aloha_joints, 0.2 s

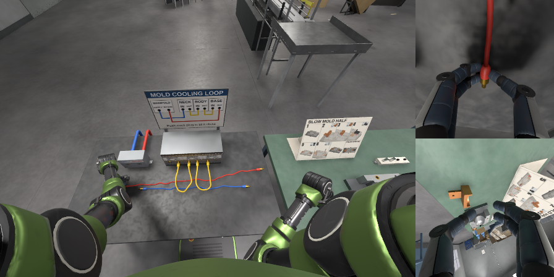R joints 48 -15 119 -37 -93 -41, 279 -565 210, 33 -58 -74, 94 11 34, 30, tips 0 -24 145, 12 23 147, -12 23 147. L joints 34 24 46 -22 -102 -27, 427 517 21, 3 9 -100, -100 -7 -3, 11, tips 0 15 144, 12 -13 146, -12 -13 147. Torso joints 822. Base. Camera 105 -3 977, 57 -3 -82, -6 -100 0
[0.602, 0.421, 0.805, -0.385, -1.777, -0.468, 0.09, 0.000, 0.015, 0.144, 0.012, -0.013, 0.146, -0.012, -0.013, 0.147, 0.835, -0.262, 2.082, -0.643, -1.620, -0.709, 0.24, 0.000, -0.024, 0.145, 0.012, 0.023, 0.147, -0.012, 0.023, 0.147, 0.822, 0.000, 0.000, 0.000]

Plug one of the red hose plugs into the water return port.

[0.579, 0.300, 1.075, -0.422, -1.833, -0.519, 0.00, 0.000, -0.014, 0.127, 0.012, 0.012, 0.134, -0.012, 0.013, 0.134, 0.838, -0.263, 2.082, -0.642, -1.619, -0.710, 0.24, 0.000, -0.024, 0.145, 0.012, 0.023, 0.147, -0.012, 0.023, 0.147, 0.822, 0.000, 0.000, 0.000]
